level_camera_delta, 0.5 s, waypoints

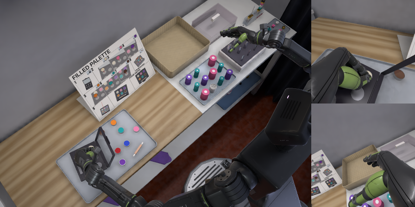R 353 1083 898, -83 52 -20, -20 6 98, 96, tips 15 -12 123, 21 106 124, 4 106 125, -13 107 122, -28 104 102. L -303 1345 444, 17 77 61, 96 1 -27, 0, tips 20 -37 124, 18 -46 124, 7 -44 68, -10 -40 61, -21 -39 55. Base. Camera 1378, 1 89 46, 100 -1 0

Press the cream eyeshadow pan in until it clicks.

R497501501500500500500 L497486499499501499500t496494498i499499499m500500498r500500498l500499499 B500500500
